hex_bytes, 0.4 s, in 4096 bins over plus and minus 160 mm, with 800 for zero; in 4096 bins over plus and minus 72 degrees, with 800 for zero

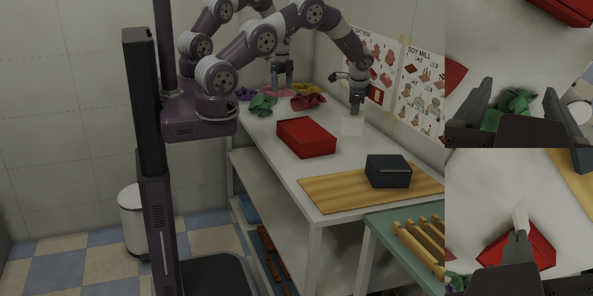R 461 559 1313, 10 95 29, -25 30 -92, 0. L 253 599 1706, 3 100 -6, -84 -1 -54, 72. Base. Camera 768, -2 47 88, 100 3 0

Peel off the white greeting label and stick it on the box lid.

52660F89B867920AE0FFA7EA8038018008008003D3800800800
